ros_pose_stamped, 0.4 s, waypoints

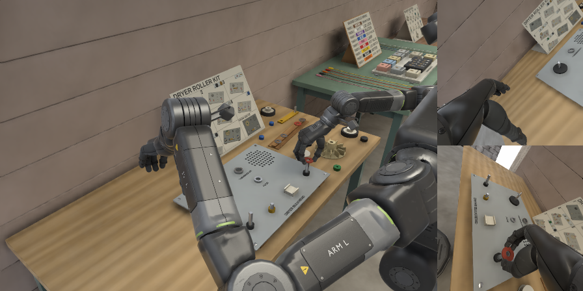R 372 -184 90, 0 0 -100, 63 78 0, 25, tips 16 26 124, 24 65 125, 6 66 125, -10 43 56, -22 42 51. L 438 379 305, 0 0 -100, -97 25 0, 96, tips 15 12 123, 21 -106 124, 4 -106 125, -13 -107 122, -28 -104 102. Base. Camera -49 795 774, 55 -65 -52, -77 -64 -1
right_pose: {position: {x: 0.3716, y: -0.1836, z: 0.0895}, orientation: {x: -0.334, y: -0.942, z: -0.001, w: 0.001}}
right_gripper: {position: 0.0248}
right_thumb: {thumb_x: 0.0157, thumb_y: 0.0258, thumb_z: 0.1242}
right_index: {index_x: 0.0242, index_y: 0.0650, index_z: 0.1252}
right_middle: {middle_x: 0.0063, middle_y: 0.0661, middle_z: 0.1250}
right_ring: {ring_x: -0.0099, ring_y: 0.0430, ring_z: 0.0556}
right_little: {little_x: -0.0217, little_y: 0.0416, little_z: 0.0507}
left_pose: {position: {x: 0.4377, y: 0.3793, z: 0.3047}, orientation: {x: 0.613, y: -0.790, z: 0.001, w: 0.002}}
left_gripper: {position: 0.0960}
left_thumb: {thumb_x: 0.0151, thumb_y: 0.0120, thumb_z: 0.1231}
left_index: {index_x: 0.0211, index_y: -0.1057, index_z: 0.1242}
left_middle: {middle_x: 0.0040, middle_y: -0.1062, middle_z: 0.1253}
left_ring: {ring_x: -0.0125, ring_y: -0.1069, ring_z: 0.1215}
left_little: {little_x: -0.0281, little_y: -0.1044, little_z: 0.1022}
base: {forward: 0.0000, left: 0.0000, turn_left: 0.000}

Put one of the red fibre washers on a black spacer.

right_pose: {position: {x: 0.3709, y: -0.1831, z: 0.0820}, orientation: {x: -0.338, y: -0.941, z: -0.003, w: 0.003}}
right_gripper: {position: 0.0110}
right_thumb: {thumb_x: 0.0172, thumb_y: 0.0426, thumb_z: 0.1200}
right_index: {index_x: 0.0227, index_y: 0.0577, index_z: 0.1232}
right_middle: {middle_x: 0.0060, middle_y: 0.0574, middle_z: 0.1220}
right_ring: {ring_x: -0.0101, ring_y: 0.0428, ring_z: 0.0556}
right_little: {little_x: -0.0214, little_y: 0.0416, little_z: 0.0507}
left_pose: {position: {x: 0.4379, y: 0.3794, z: 0.3046}, orientation: {x: 0.615, y: -0.789, z: 0.002, w: 0.001}}
base: {forward: 0.0003, left: -0.0003, turn_left: 0.000}
